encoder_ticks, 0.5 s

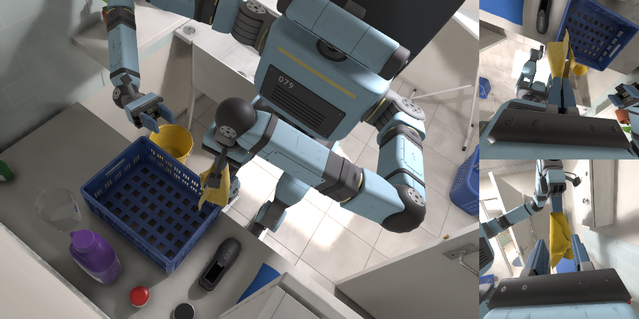R joints 102 67 -117 115 45 49 -136, 531 -239 1373, 17 93 34, 98 -18 0, 40. L joints 107 10 -82 82 -72 103 -95, 560 -30 1447, -5 0 -100, 17 -99 -1, 2. Torso joints 487. Camera 935 116 2107, -52 -15 -84, -56 80 20
3208,2814,713,3356,2554,2604,498,40,3265,2165,1114,2982,1234,3225,970,2,487

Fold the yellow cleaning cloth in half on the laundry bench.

3208,2814,713,3356,2554,2604,498,40,3265,2165,1114,2983,1234,3226,970,0,487
